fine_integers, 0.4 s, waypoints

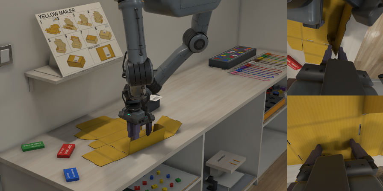R 256 -32 15, 0 0 -100, 0 -100 0, 93. L 185 85 90, 0 0 -100, -100 -4 0, 24. Base. Camera -1129 1363 969, 65 -67 -35, -72 -70 -1
25558,-3191,1485,-31408,-3,-48,9344,18539,8491,9023,-22595,21801,-25,2375,0,0,0

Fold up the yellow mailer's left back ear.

25224,-3265,701,-31416,-4,-12,9353,20909,11229,11265,-25035,18975,-8,2376,-8,-6,-1
